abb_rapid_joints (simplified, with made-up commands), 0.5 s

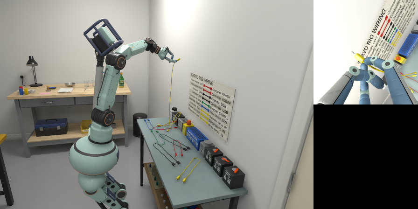R joints -42 4 69 -57 65 -122, 542 208 636, 86 -19 -47, -46 7 -88, 13, tips 0 28 103, 8 0 143, -8 -1 143. Torso joints 266. Base. Camera 4 -1278 795, 24 92 -32, 97 -25 3
MoveAbsJ [-42.2,3.7,69.0,-57.4,64.6,-121.5], v10, fine, tool0;
g_MoveTo 13.4;
Set_thumb [0.0,28.4,102.6];
Set_index [7.8,-0.4,142.6];
Set_middle [-7.8,-0.6,142.7];
Set_torso [265.7];
Set_base [0.0,0.0,0.0];

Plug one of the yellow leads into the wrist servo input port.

MoveAbsJ [-40.3,6.1,71.5,-58.3,63.3,-114.9], v100, fine, tool0;
g_MoveTo 11.5;
Set_thumb [0.0,28.5,101.7];
Set_index [-6.0,-2.1,134.8];
Set_middle [5.9,-1.3,135.5];
Set_base [0.2,0.0,0.0];
